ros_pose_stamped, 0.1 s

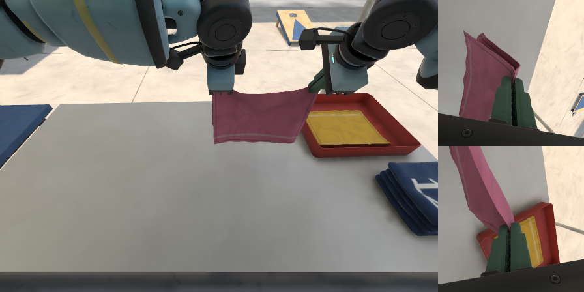R 571 -232 299, 53 0 -85, 85 0 53, 2. L 574 -4 299, 53 -1 -85, 85 -1 53, 2. Base. Head 0 50. Camera 189 0 530, 64 0 -77, 0 -100 0
right_pose: {position: {x: 0.5713, y: -0.2325, z: 0.2990}, orientation: {x: 0.679, y: 0.681, z: 0.195, w: 0.196}}
right_gripper: {position: 0.0025}
left_pose: {position: {x: 0.5738, y: -0.0043, z: 0.2987}, orientation: {x: 0.683, y: 0.676, z: 0.193, w: 0.198}}
left_gripper: {position: 0.0024}
base: {forward: 0.0000, left: 0.0000, turn_left: 0.000}
head: {pan: 0.001, tilt: 0.873}

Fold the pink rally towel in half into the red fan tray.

right_pose: {position: {x: 0.5712, y: -0.2324, z: 0.2992}, orientation: {x: 0.679, y: 0.680, z: 0.195, w: 0.197}}
right_gripper: {position: 0.0000}
left_pose: {position: {x: 0.5737, y: -0.0042, z: 0.2988}, orientation: {x: 0.683, y: 0.676, z: 0.193, w: 0.199}}
left_gripper: {position: 0.0007}
base: {forward: 0.0028, left: -0.0353, turn_left: -0.005}
